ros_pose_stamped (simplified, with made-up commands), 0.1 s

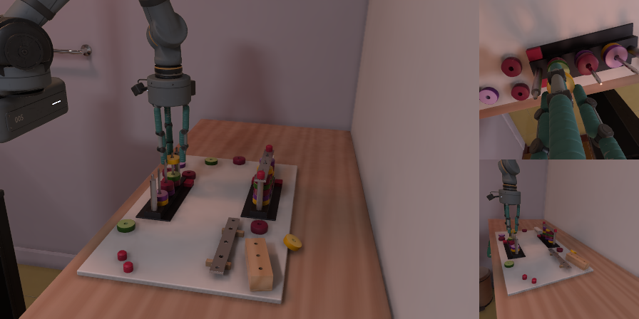R 401 185 110, 1 1 -100, 49 -87 -1, 37. Base. Camera 722 -754 504, -15 91 -38, 98 17 3
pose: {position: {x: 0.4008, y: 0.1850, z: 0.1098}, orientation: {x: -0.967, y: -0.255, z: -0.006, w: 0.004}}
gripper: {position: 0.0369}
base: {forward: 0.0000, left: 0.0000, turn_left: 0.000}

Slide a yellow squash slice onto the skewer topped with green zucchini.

pose: {position: {x: 0.4020, y: 0.1831, z: 0.0788}, orientation: {x: -0.967, y: -0.256, z: -0.002, w: 0.002}}
gripper: {position: 0.0319}
base: {forward: 0.0000, left: 0.0001, turn_left: 0.000}
